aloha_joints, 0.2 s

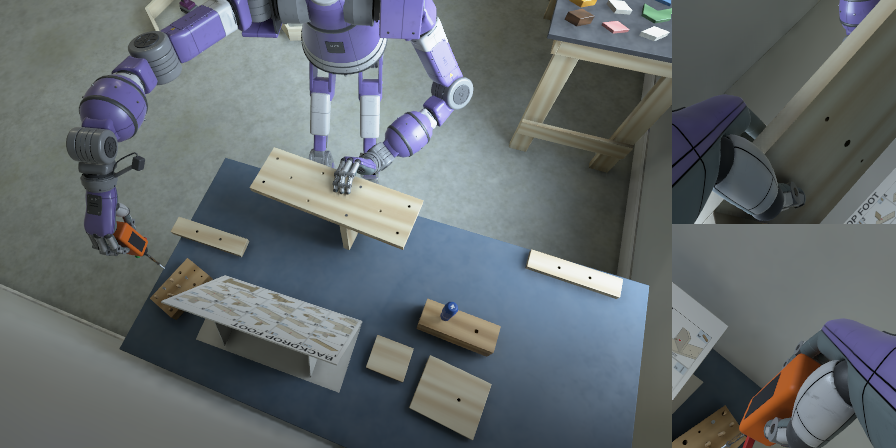R joints 124 39 -84 42 80 -64 9, 718 -377 334, 3 0 -100, 99 -10 3, 35, tips 14 26 124, 21 76 125, 4 77 125, -12 73 121. L joints 31 34 -48 102 -132 -51 133, 482 64 182, 97 -25 2, 9 27 -96, 12, tips 18 -32 125, 21 -61 126, 4 -57 124, -12 -53 121. Torso joints 425. Base. Camera 1024 199 1194, -40 -12 -91, -12 99 -8
[0.543, 0.598, -0.842, 1.787, -2.305, -0.881, 2.314, 0.12, 0.018, -0.032, 0.125, 0.021, -0.061, 0.126, 0.004, -0.057, 0.124, -0.012, -0.053, 0.121, 2.173, 0.687, -1.462, 0.741, 1.398, -1.112, 0.165, 0.37, 0.014, 0.026, 0.124, 0.021, 0.076, 0.125, 0.004, 0.077, 0.125, -0.012, 0.073, 0.121, 0.425, 0.000, 0.000, 0.000]

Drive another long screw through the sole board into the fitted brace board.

[0.542, 0.599, -0.842, 1.790, -2.308, -0.883, 2.312, 0.00, 0.016, -0.084, 0.091, 0.019, -0.028, 0.108, 0.005, -0.045, 0.118, -0.011, -0.047, 0.119, 2.174, 0.691, -1.463, 0.750, 1.397, -1.114, 0.170, 0.21, 0.019, 0.075, 0.097, 0.020, 0.044, 0.115, 0.004, 0.058, 0.119, -0.011, 0.070, 0.120, 0.426, 0.000, 0.000, 0.000]
